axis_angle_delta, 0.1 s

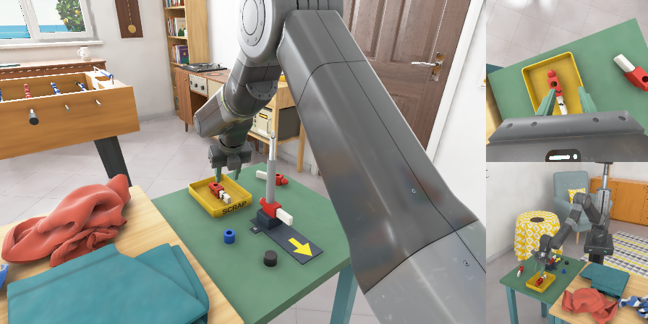R 658 -403 70, 30 -20 -93, -57 -82 -1, 44. Base. Camera 183 185 493, 52 -73 -44, -82 -58 -1

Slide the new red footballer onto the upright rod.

position: -1.6 -2.4 0.4; rotation: 0.19 0.19 -0.96 22.8
base: 0.0 0.0 0.0
